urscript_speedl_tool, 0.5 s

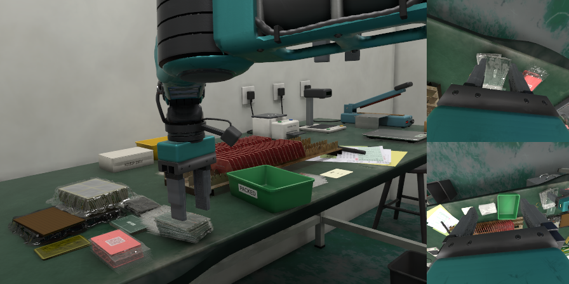R 240 -15 759, 0 100 0, -76 0 -65, 94. L -51 237 647, 0 100 0, -65 0 -76, 50. Camera 301, -1 18 98, 100 5 0

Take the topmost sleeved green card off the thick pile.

speedl(in_tool([0.000, 0.000, 0.000, 0.00, 0.00, 0.00]), a=5) # right
rq_move(0) # right
speedl(in_tool([-0.002, -0.002, 0.011, 0.00, 0.00, 0.00]), a=5) # left
rq_move(119) # left
